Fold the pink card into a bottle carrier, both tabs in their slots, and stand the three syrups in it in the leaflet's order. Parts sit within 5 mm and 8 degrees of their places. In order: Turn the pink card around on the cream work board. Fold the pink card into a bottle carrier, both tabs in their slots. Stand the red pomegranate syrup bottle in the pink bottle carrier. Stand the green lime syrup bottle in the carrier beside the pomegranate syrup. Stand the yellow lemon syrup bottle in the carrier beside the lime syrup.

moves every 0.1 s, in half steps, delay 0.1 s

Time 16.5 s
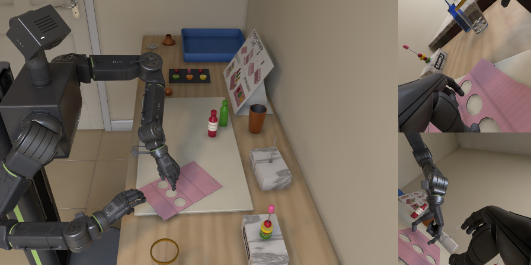C539 R457726441560557556542418539045t512511604i518569605m503568605r490569602l477570592e351727414 L479744479506600503436501577033t513492596i513429597m505463562r492466555l483467550e456674566

R510520561 Lt501491498i501510498
Lt501495499i501505499
Lt500498500i501505500
hold
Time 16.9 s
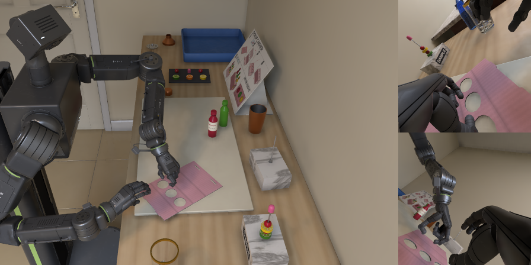C539 R460729451560557556542418539045t512511604i518569605m503568605r490569602l477570592e352729416 L478744480500600500432500573019t514483591i514439591m505463563r492466555l482467550e456674568

Li500503500
Lt500498500
R498506504 Lt501497500
R503522513 Lt500493498i501508497m500500498r500500499l500500499
R505536519e505504503 L497500500t500499500i500501500m500500499r500501500l501500500
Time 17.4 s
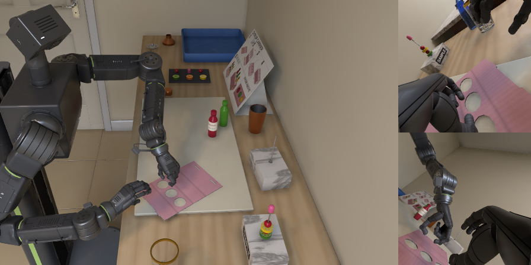C539 R460729451560557556542418539045t512511604i518569605m503568605r490569602l477570592e352729416 L478744480500600500432500573016t514481591i514442591m505463563r492466555l482467550e456674568

R504540517e505502496 Lt500497499i500503499r500500499l500500499
R500532510e502498490 Lt500501501i499496502m500500501r500500501l500500501
Re501498492
hold
